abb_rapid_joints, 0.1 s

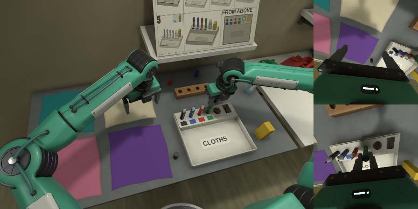R joints 120 58 -116 114 -79 82 -118, 531 -308 934, 5 0 -100, -18 -98 0, 20. L joints 102 17 -86 87 101 -98 71, 592 10 1007, 0 0 -100, 0 -100 0, 110. Torso joints 516. Base. Camera 220 166 1601, 49 -29 -82, -43 -90 6
T_ROB_R: MoveAbsJ [119.7,58.3,-116.3,113.7,-78.8,82.0,-118.3], vmax, fine, tool0;
T_ROB_R: g_MoveTo 20.0;
T_ROB_L: MoveAbsJ [102.2,17.2,-85.8,86.8,101.3,-98.4,70.8], vmax, fine, tool0;
T_ROB_L: g_MoveTo 110.0;
Set_torso [516.3];
Set_base [0.0,0.0,0.0];

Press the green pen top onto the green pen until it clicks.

T_ROB_R: MoveAbsJ [120.1,58.4,-115.8,113.6,-78.3,82.5,-118.5], vmax, fine, tool0;
T_ROB_R: g_MoveTo 0.0;
T_ROB_L: MoveAbsJ [102.3,17.3,-85.7,86.9,101.3,-98.4,70.9], vmax, fine, tool0;
